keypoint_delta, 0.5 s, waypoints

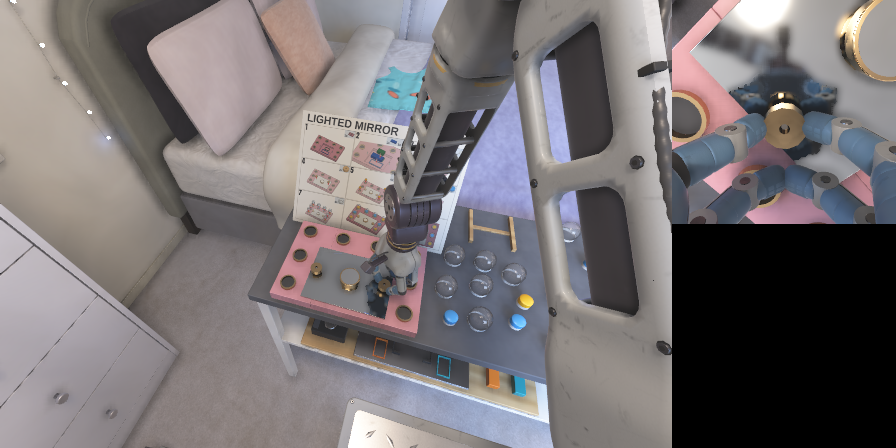R 126 619 354, 0 100 0, -57 0 82, 20, tips 18 -17 146, 18 19 146, -18 6 142, -18 -5 142. Base. Camera 672, 0 76 64, 100 0 0

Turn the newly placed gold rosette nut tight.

R500500480464500512536500490t500515494i500476490m500490495r500510495 B500500500
